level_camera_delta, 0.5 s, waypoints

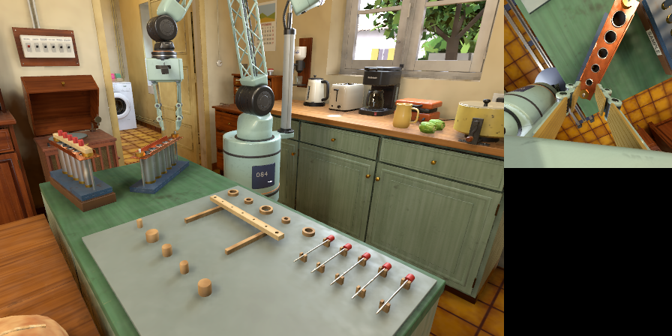R -318 238 1161, 0 100 -1, -100 0 -9, 40. Base. Camera 426, 0 34 94, 100 0 0

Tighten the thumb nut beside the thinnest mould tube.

R506507528501462500500 B500500500
